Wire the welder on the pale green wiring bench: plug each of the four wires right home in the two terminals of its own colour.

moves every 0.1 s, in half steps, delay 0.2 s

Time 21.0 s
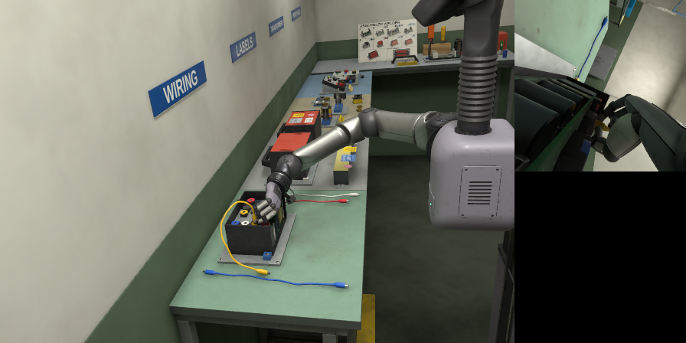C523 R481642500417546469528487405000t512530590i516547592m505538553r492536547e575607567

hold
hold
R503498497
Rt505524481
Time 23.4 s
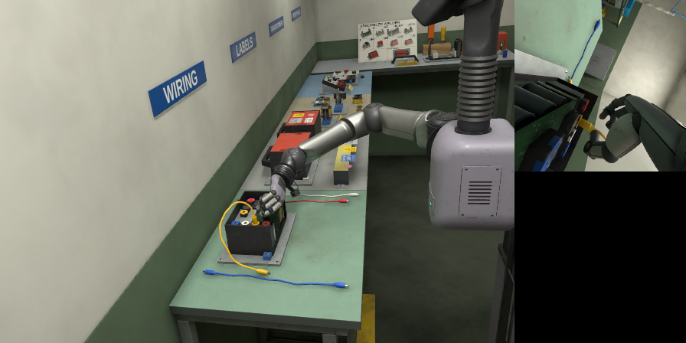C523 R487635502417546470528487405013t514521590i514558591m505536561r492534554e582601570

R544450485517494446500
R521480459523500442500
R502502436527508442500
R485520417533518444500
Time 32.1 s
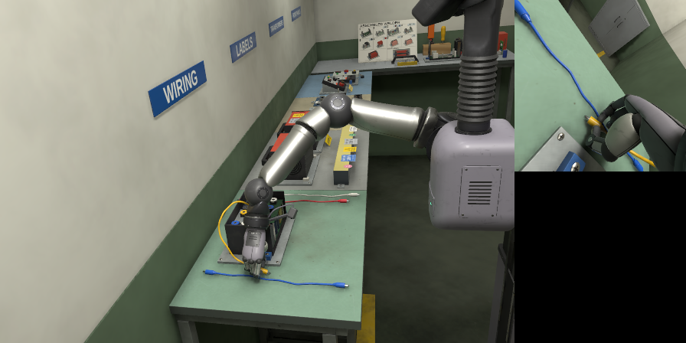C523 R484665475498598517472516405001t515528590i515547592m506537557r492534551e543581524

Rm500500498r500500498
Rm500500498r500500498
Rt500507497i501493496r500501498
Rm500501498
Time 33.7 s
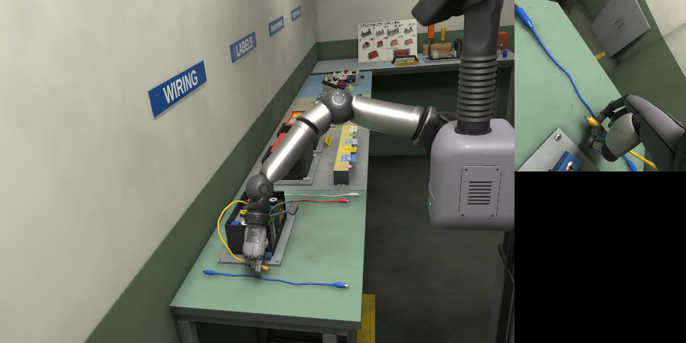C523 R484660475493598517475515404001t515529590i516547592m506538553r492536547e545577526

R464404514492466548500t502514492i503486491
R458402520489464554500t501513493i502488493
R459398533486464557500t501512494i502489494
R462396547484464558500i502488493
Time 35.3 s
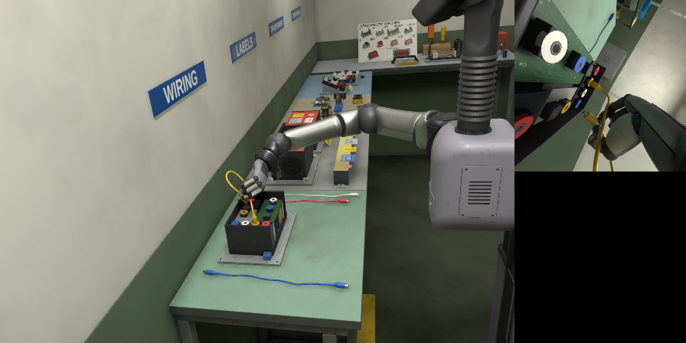C523 R473633516413541475528500404000t514531591i516544592m506539552r491537546e575605567

R501506498
hold
hold
hold
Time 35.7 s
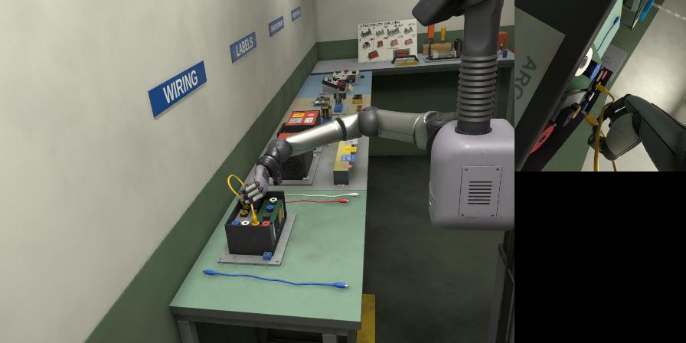C523 R473635516412541475528500404000t514530591i516544592m506539552r491536546e575606566

hold
R500498496
hold
hold
hold
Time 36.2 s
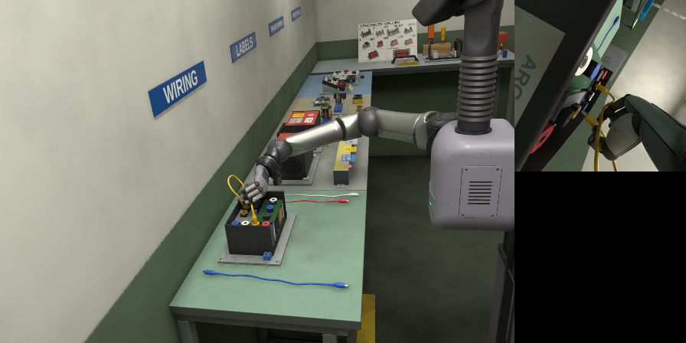C523 R473635516412541475528500404000t514530591i516544592m506539552r491536546e575606566

R492498493
R483500489
R481500488
R486502492
R495504496
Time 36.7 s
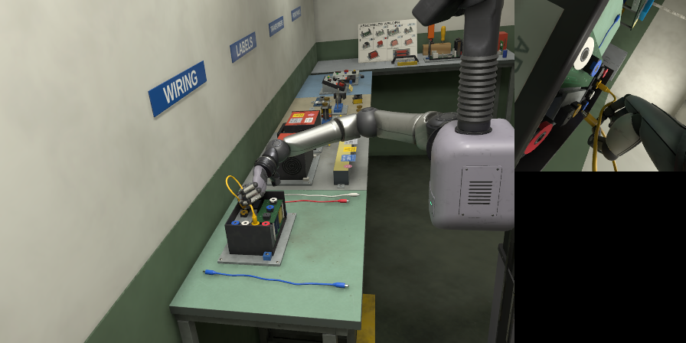C523 R471636515412541475528500404000t514530591i516544592m506539552r491536546e572606565

R501506498
R503506499
R503506499
R504504500499500497500
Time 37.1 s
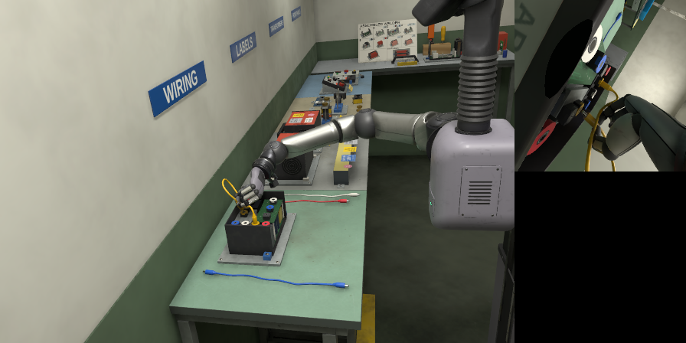C523 R470637515412541474528500404000t514530591i516544592m506539552r491536546e572607565

R508502501498500493500
R510500502500500485500
R509500504500500478500t503515491i503486491m500499501
R509500504501500477500t504518489i504484489
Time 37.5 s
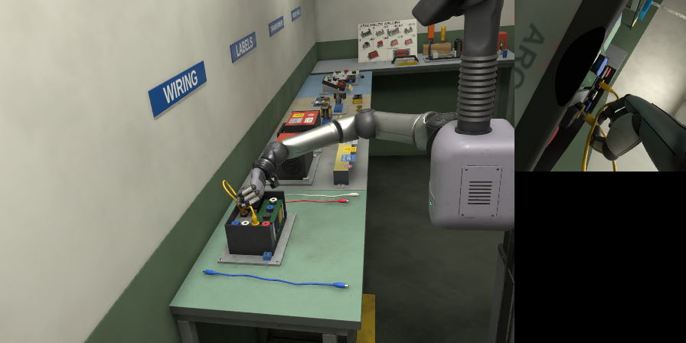C523 R471637515413543474528499404000t514530591i516544592m506539552r491536546e572607565

R509502504500500474500t504520487i504482486
R509504504501500477500t505522484i505480483
R507506503502498479500t506524482i506478481
R506508502504498484500t506526479i506477478
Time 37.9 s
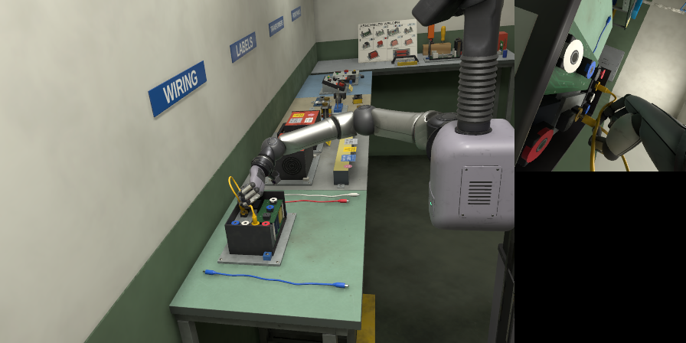C523 R472637516420554474528494404000t513530591i516544592m506538553r491536546e570603564

hold
R504506501501500496500
R505506504
hold
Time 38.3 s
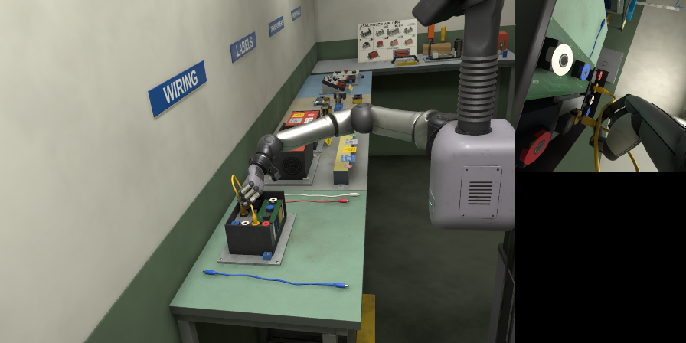C523 R472637516424559474528494404000t512531591i516544592m506538553r491536546e569601563

hold
hold
R503510503500500500500t507524482i506478480
R503514503499500504500t506522484i505479482
R502518505500500506500t506521485i505480484
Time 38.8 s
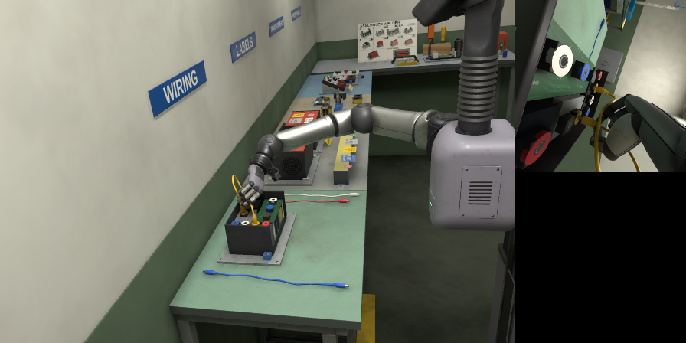C523 R472637516424559474528493404000t512531591i516545592m506538553r491536546e569602563

R504520506t506520486i505481485
R503524508t505519487
R501526509500502500500i504482486
R501526509t505518488
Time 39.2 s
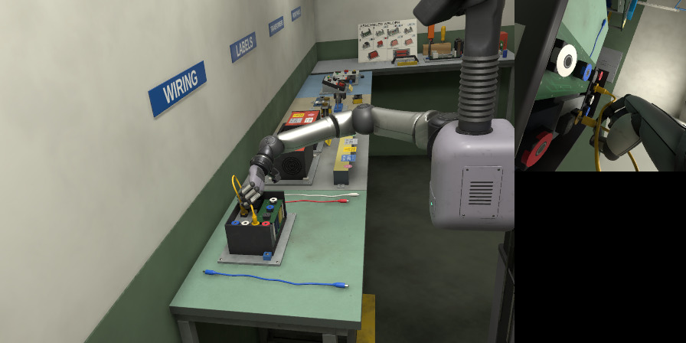C523 R472637516422556473528493404000t512531591i516545592m506538553r491536546e570603564

hold
Ri504482487
hold
hold
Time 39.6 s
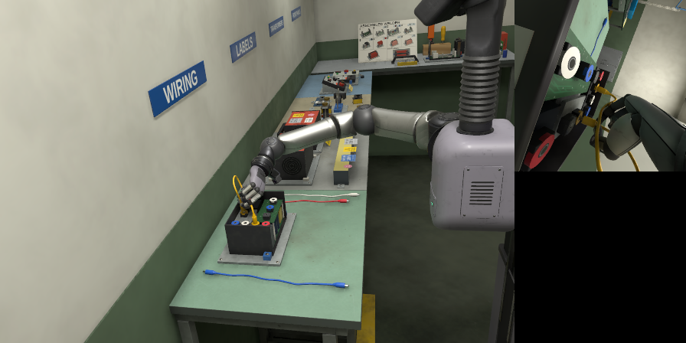C523 R472638516421555473528493404000t511532591i516545593m506538553r491536546e570603564

R501528509t506521485i505478483
R498532510t507522484i506478481
R498536510i506477481
R499538513
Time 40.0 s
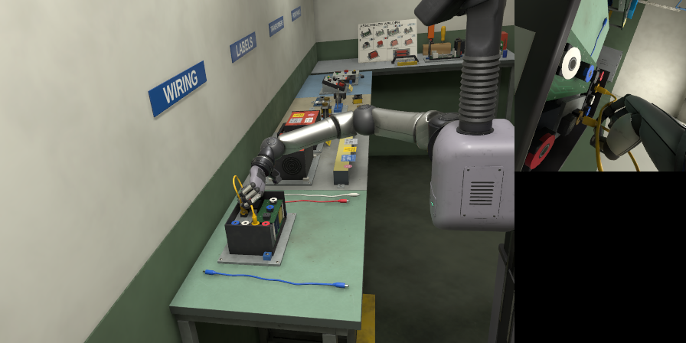C523 R472638516421555473527493404000t511532591i515546593m506538553r491536546e570604564

R499538513
R499538513
hold
hold
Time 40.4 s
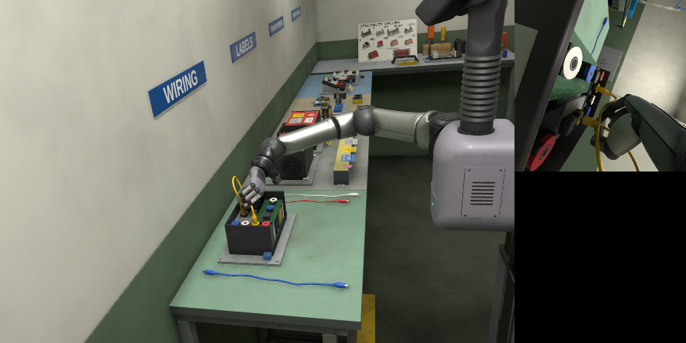C523 R473639516421555473528493404000t509533590i515546593m506538553r491536546e570604564

hold
R497536514
R497540514
R496544516
R496546516
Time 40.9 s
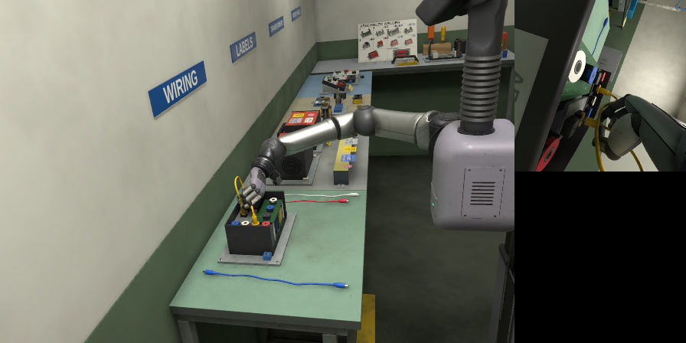C523 R473639516421555473527492404000t508534590i515546593m506538553r491536546e570604564

hold
R493546517503500497500
hold
hold
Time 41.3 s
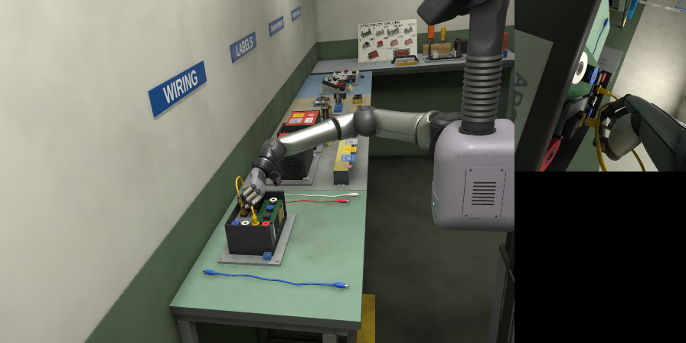C523 R473639516421555473528492404000t508534589i515547592m506538553r491536546e570605563

Rt510519487
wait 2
R497534512
R497522507
R499510502
R500502500
R501500498
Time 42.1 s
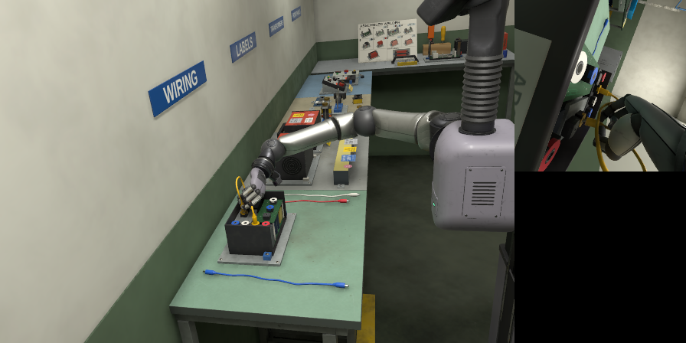C523 R473639516421556473527493404000t508534589i515546592m506538553r491536546e570604564

hold
hold
hold
R499504502
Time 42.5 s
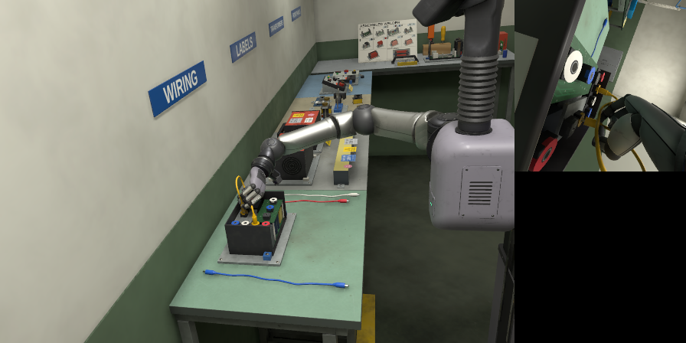C523 R473639515422556474527493404000t509533590i516546592m506538553r491536546e570603564

R500504506t508519487i505478483
R499504508
R499504508
R499506508
Rt508518488i505479483
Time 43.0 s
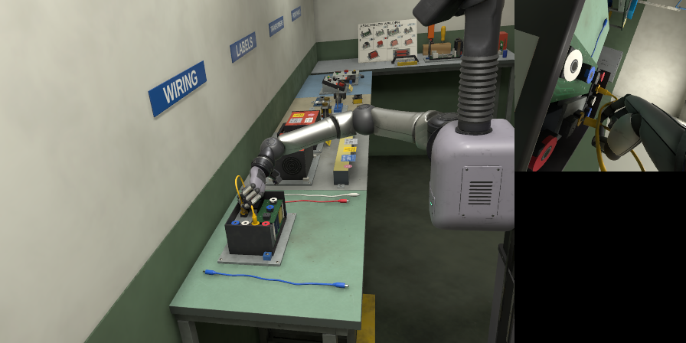C523 R473638516422556473528493404000t509533590i516546593m506538553r491536546e570603564

R500506506
hold
hold
R500500500500500500500
